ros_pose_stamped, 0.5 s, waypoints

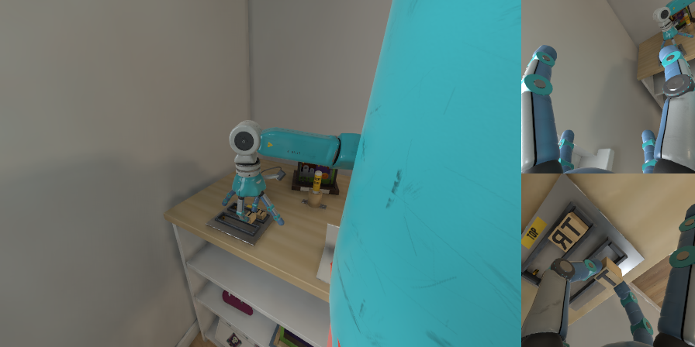R 354 -408 65, -1 -1 -100, -3 100 -1, 23, tips 0 -18 123, 92 0 113, 0 18 123, -89 0 114. L 409 290 410, 36 -93 -7, -92 -37 11, 126, tips 0 73 123, 73 0 123, 0 -73 123, -73 0 123. Base. Head -59 25. Camera 123 -79 376, 47 -78 -42, -86 -51 0
right_pose: {position: {x: 0.3538, y: -0.4081, z: 0.0654}, orientation: {x: 0.017, y: -1.000, z: 0.004, w: 0.004}}
right_gripper: {position: 0.0227}
right_thumb: {thumb_x: 0.0000, thumb_y: -0.0182, thumb_z: 0.1230}
right_index: {index_x: 0.0915, index_y: 0.0000, index_z: 0.1127}
right_middle: {middle_x: 0.0000, middle_y: 0.0178, middle_z: 0.1230}
right_ring: {ring_x: -0.0885, ring_y: 0.0000, ring_z: 0.1144}
left_pose: {position: {x: 0.4095, y: 0.2905, z: 0.4100}, orientation: {x: 0.626, y: -0.378, z: 0.539, w: 0.417}}
left_gripper: {position: 0.1261}
left_thumb: {thumb_x: 0.0000, thumb_y: 0.0727, thumb_z: 0.1231}
left_index: {index_x: 0.0728, index_y: 0.0000, index_z: 0.1231}
left_middle: {middle_x: 0.0000, middle_y: -0.0728, middle_z: 0.1231}
left_ring: {ring_x: -0.0728, ring_y: 0.0000, ring_z: 0.1231}
base: {forward: 0.0000, left: 0.0000, turn_left: 0.000}
head: {pan: -1.030, tilt: 0.437}

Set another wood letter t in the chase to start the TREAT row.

right_pose: {position: {x: 0.3542, y: -0.4086, z: 0.0375}, orientation: {x: 0.025, y: -1.000, z: 0.007, w: 0.002}}
right_gripper: {position: 0.0081}
right_thumb: {thumb_x: 0.0000, thumb_y: -0.0153, thumb_z: 0.1217}
right_index: {index_x: 0.0926, index_y: 0.0000, index_z: 0.1122}
right_middle: {middle_x: 0.0000, middle_y: 0.0136, middle_z: 0.1210}
right_ring: {ring_x: -0.0882, ring_y: 0.0000, ring_z: 0.1146}
left_pose: {position: {x: 0.4093, y: 0.2905, z: 0.4101}, orientation: {x: 0.626, y: -0.379, z: 0.539, w: 0.417}}
base: {forward: -0.0001, left: 0.0000, turn_left: 0.000}
